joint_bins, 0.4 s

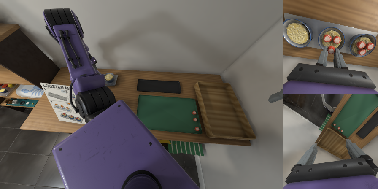R joints 152 30 50 92 -4 -111 79, 467 -160 1278, 0 0 -100, 0 100 0, 94. L joints 154 57 -66 76 21 -51 -26, 173 752 918, -1 -1 -100, -69 72 0, 23. Torso joints 818. Base. Head 49 60. Camera 94 51 1517, 33 37 -87, 75 -66 0

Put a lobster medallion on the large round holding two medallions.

128 128 128 128 128 128 128 255 128 129 128 127 129 129 128 49 128 128 128 128 128 128
